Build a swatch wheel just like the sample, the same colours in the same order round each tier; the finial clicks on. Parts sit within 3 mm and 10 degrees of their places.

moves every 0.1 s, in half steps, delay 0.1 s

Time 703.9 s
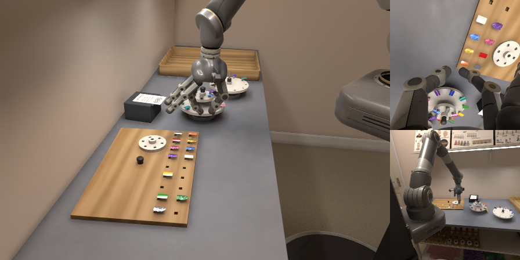C530 R511613474496600499401496485015t500480676i530624657m500518678r470625657e570471439

R454514384500510502500
R454518384498510502500e483518433
R454522386498510504500
R454526386500510504500
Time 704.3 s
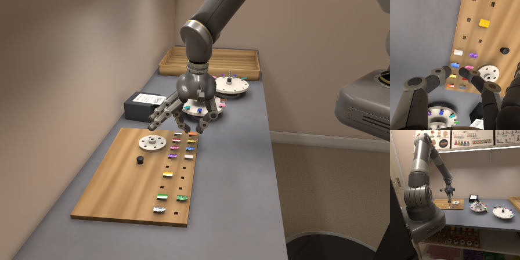C530 R501616449495600500400495493015t500480676i530624657m500518678r470625657e566474424

R457530388500510502500
R455532388500510502500
R457532390500508504500
R459530392498508504500e489542432
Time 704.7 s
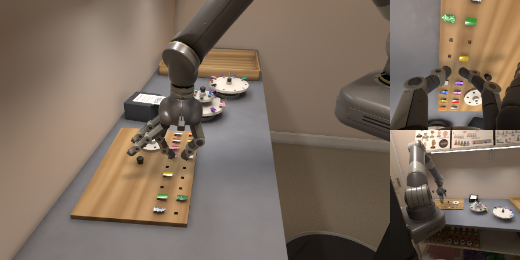C530 R491623423494600501400494501015t500480676i530624657m500518678r470625657e562482409

R459526398498510504500
R468522417
R479516445500504502500
R489506475
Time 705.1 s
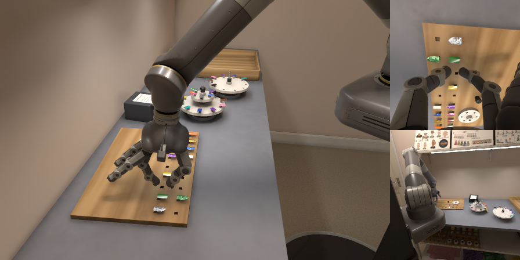C530 R483629403492600501401492507015t500480676i530624657m500518678r470625657e560491395

hold
hold
R502500502
R502502500
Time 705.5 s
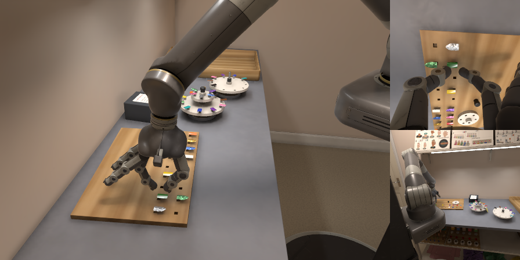C530 R482629401492600501401492507015t500480676i530624657m500518678r470625657e559493393

R502512500
R502520502
R502522502
R500518500t500505500m500496500
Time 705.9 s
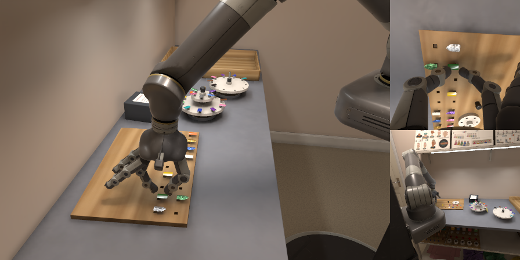C530 R482633401492600501401492507015t500480676i530624657m500518678r470625657e558495393

R500510500
R500504500t500505500m500495500
Rt500505500m500495500
Rt500501500m500495500
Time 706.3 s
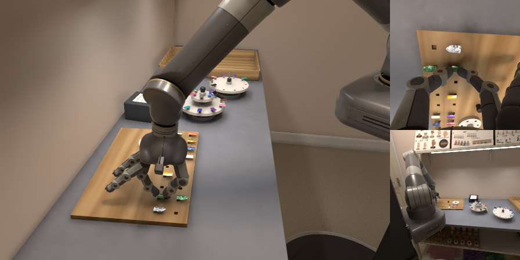C530 R482634401492600501401492507007t500484676i530624657m500514678r470625657e558496393

Rm500495500
Rm500495500
Rt500503499m500498499
Rt500506498i500497503m500494497r500496504
